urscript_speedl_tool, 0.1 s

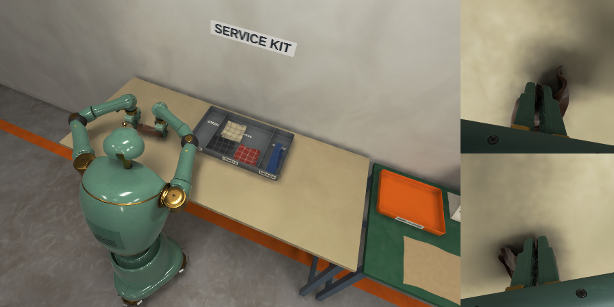R -327 1244 1115, 1 100 -1, -28 0 -96, 5. L -518 1244 1176, -1 100 0, 30 0 96, 8. Base. Camera 1287, 5 78 62, 100 -7 0

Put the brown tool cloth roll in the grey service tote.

speedl(in_tool([-0.005, 0.002, -0.036, 0.00, 0.00, 0.00]), a=5) # right
rq_move(251) # right
speedl(in_tool([-0.003, -0.001, -0.025, 0.00, 0.00, 0.00]), a=5) # left
rq_move(238) # left
set_base([0.000, 0.000, 0.00])
